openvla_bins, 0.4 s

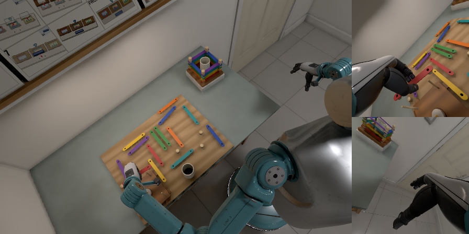R 617 -185 1017, 12 44 89, -31 -84 45, 96, tips 15 -12 123, 21 106 124, 4 106 125. L -170 255 913, 9 40 91, 55 74 -38, 15, tips 15 -32 124, 21 -62 125, 4 -62 125. Base. Camera 1070, -12 -43 -89

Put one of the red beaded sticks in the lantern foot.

128 128 128 128 128 128 255 128 128 128 128 128 128 128 128 128 118 141 127 125 120 113 2 128 128 128 128 128 128 128 128 128 128 128 128
